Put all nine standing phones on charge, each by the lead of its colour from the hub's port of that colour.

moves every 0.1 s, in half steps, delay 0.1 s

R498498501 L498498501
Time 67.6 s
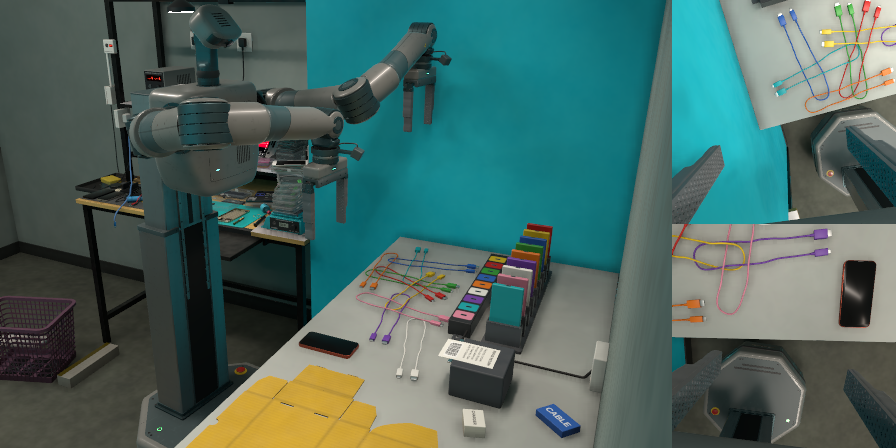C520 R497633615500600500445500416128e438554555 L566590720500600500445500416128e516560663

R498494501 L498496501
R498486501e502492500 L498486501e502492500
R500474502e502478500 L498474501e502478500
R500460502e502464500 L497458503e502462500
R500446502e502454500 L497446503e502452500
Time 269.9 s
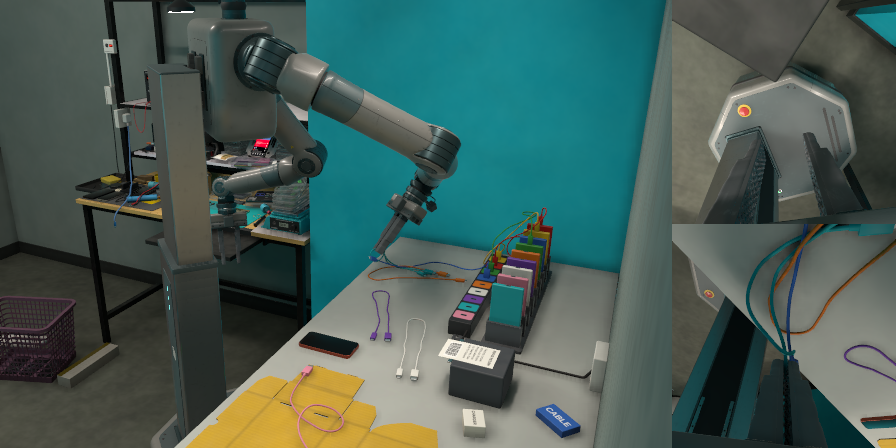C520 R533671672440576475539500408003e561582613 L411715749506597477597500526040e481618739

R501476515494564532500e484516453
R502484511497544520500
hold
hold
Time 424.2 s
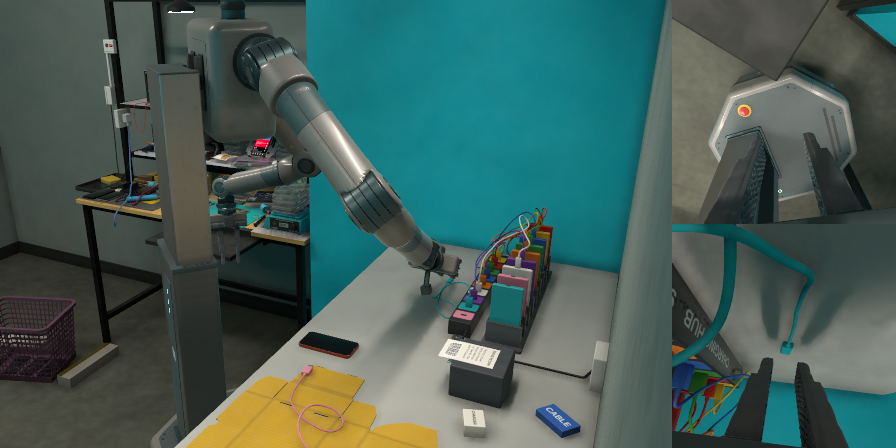C520 R584682656540556573413500549024e521593548 L411715749506597477597500526040e481618739

R510540525498506500500
R502526509
hold
hold
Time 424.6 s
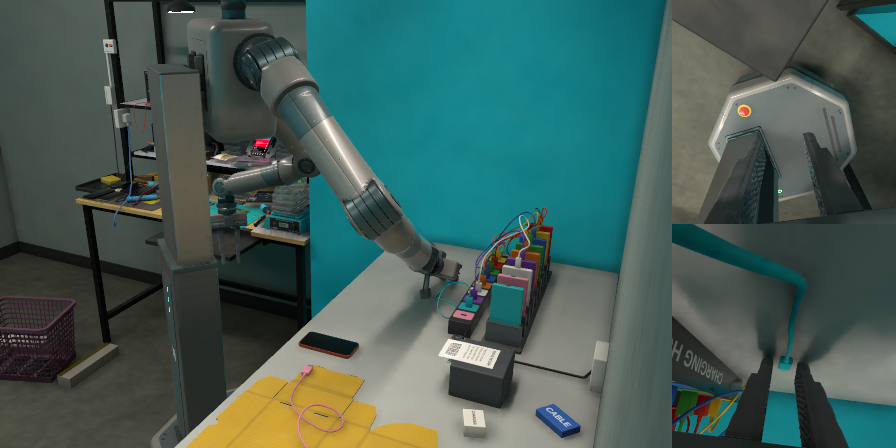C520 R586688661543556571414500552024e521599555 L411715749506597477597500526040e481618739

hold
hold
R496500499500500500476
hold
hold
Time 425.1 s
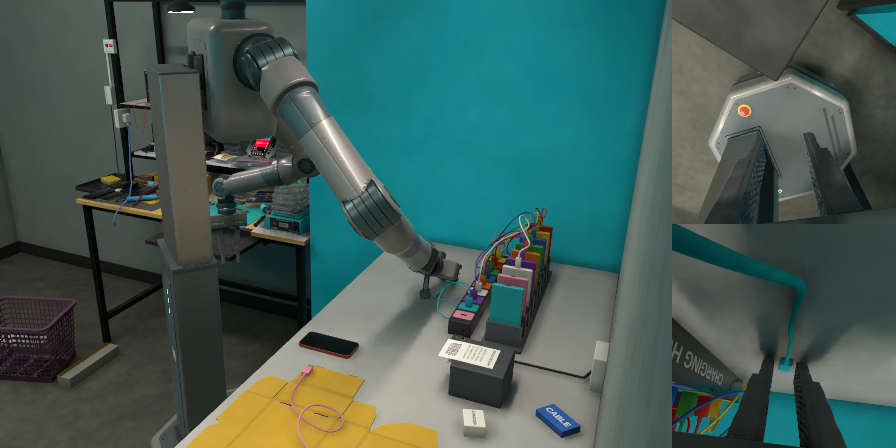C520 R586689661543556571414500552012e521600555 L411715749506597477597500526040e481618739

hold
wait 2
R498476501
R498448500498502501500
R501410488495514503500
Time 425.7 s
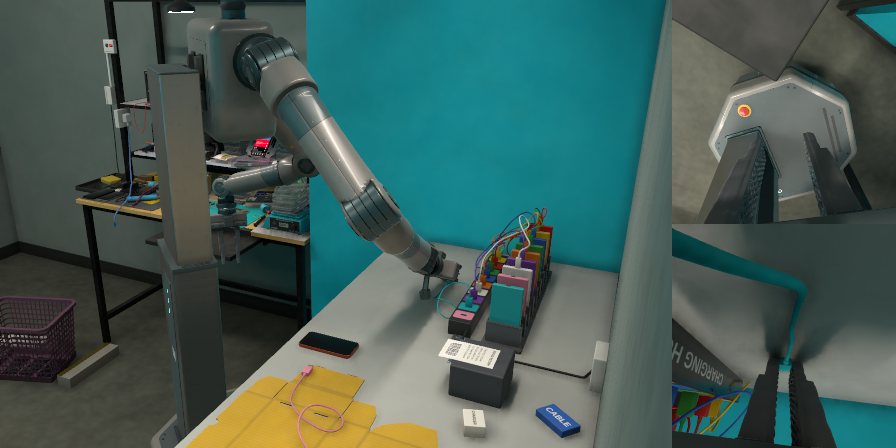C520 R586688661543556571414500552012e521599555 L411715749506597477597500526040e481618739

R495390470490530508500e557388458
R488386446482550516500e549390460
R481396425476566523500e536408470
R476410412474576531500
